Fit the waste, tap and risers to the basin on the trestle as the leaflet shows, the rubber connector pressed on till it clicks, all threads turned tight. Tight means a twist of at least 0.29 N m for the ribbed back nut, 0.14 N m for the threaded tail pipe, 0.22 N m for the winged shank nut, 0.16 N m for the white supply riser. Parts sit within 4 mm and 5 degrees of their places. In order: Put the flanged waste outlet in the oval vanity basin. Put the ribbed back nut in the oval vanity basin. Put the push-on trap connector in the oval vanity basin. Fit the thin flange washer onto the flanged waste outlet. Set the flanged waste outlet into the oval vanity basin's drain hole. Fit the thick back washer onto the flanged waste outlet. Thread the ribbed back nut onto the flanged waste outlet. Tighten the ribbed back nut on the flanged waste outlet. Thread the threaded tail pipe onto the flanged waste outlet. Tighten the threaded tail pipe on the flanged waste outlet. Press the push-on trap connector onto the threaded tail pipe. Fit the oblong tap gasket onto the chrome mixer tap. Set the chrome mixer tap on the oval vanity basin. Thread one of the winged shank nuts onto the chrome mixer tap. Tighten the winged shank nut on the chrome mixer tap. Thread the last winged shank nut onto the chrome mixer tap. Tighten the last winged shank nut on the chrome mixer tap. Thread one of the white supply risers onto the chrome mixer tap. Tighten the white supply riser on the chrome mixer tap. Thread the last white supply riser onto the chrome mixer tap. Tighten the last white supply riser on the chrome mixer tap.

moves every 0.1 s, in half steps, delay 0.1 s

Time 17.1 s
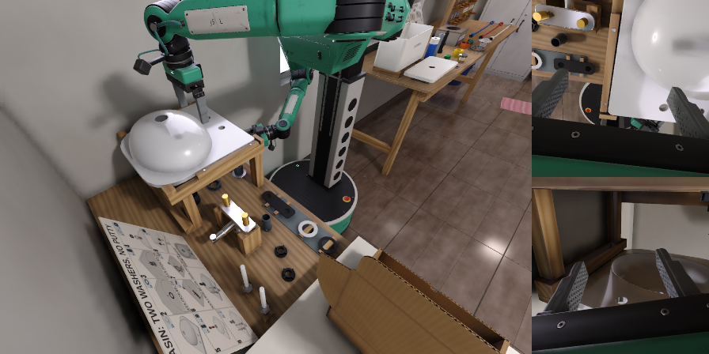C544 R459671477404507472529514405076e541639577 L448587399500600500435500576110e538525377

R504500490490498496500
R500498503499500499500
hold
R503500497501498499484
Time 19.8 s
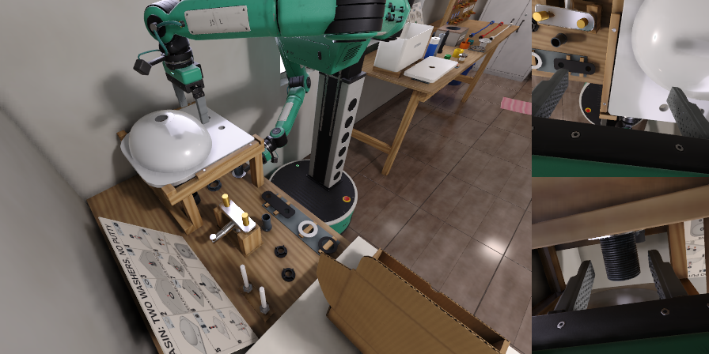C544 R461681446421527445557500418060e536643563 L448587399500600500435500576110e538525377

R487506491
R496500499
hold
hold
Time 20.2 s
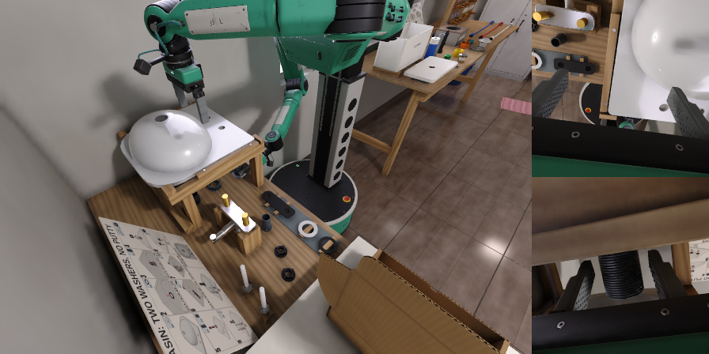C544 R458683444421527445557500418060e533644559 L448587399500600500435500576110e538525377

R501498501500500500470
hold
hold
hold
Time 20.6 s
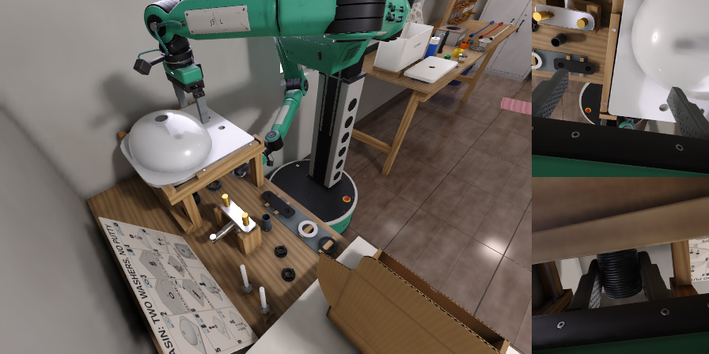C544 R458682444421527445557500418038e534644559 L448586399500600500435500576110e538525377

R504494504
R522472517501498499500
R540444531501496499500e547482538
R547420540501492499500e553476552
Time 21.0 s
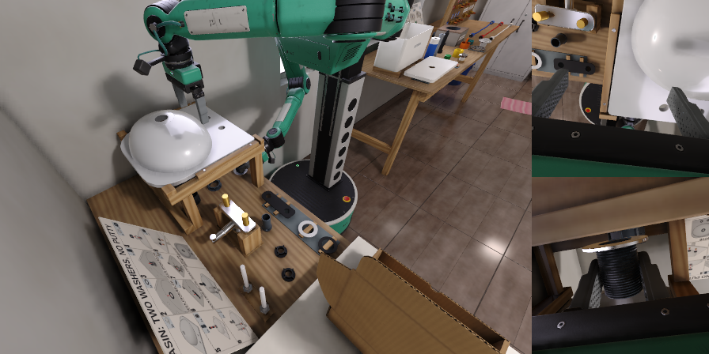C544 R461678446422528444558500419038e537643561 L447587399500600500435500576110e538525377

R547408543501486496500e548472560
R543402539501484496500e524478563
R539396528499484499500e498488561
R535392518496486502500
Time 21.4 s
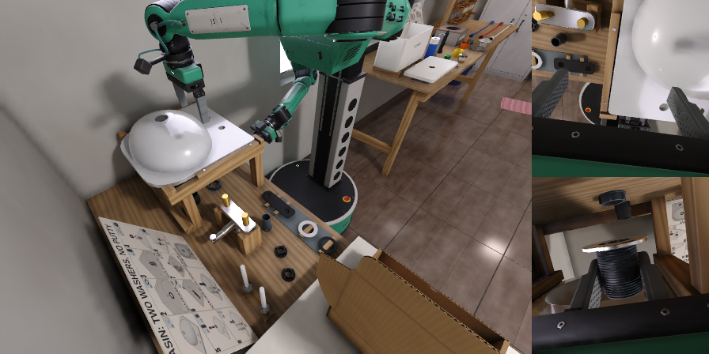C544 R471658455430532436567499426038e546637574 L448586399500600500435500576110e538525377

R531390507494486503500
R528388496493488505500
R520388481492488506500
R504404455495490506500
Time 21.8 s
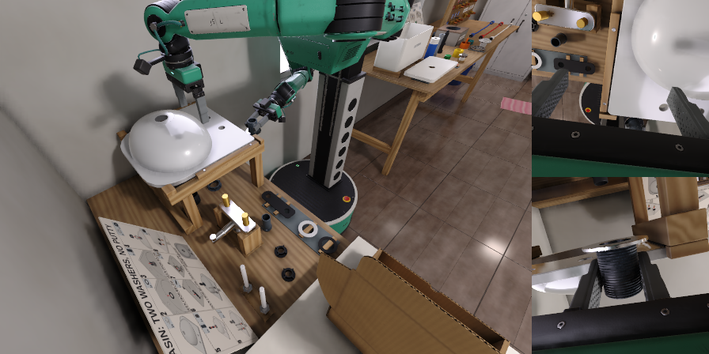C544 R479634455436528428574498433038e543637582 L448586399500600500435500576110e538525377

R486426430499490504500
R469454415501492501500
R460484414503496500500
R459506430503498500500
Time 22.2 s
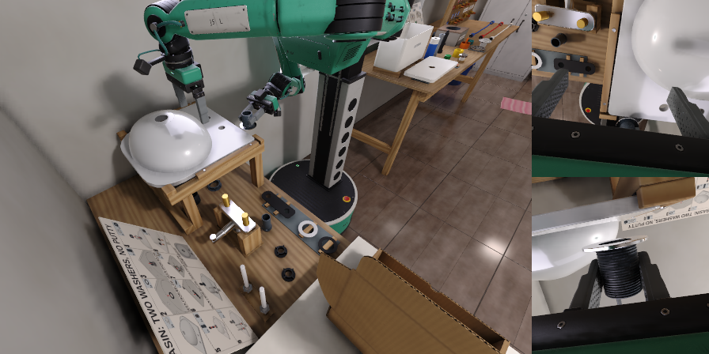C544 R474620438440526424579500438038e531644565 L448587399500600500435500576110e538525377

R465518452501498499500
R479514478
hold
hold
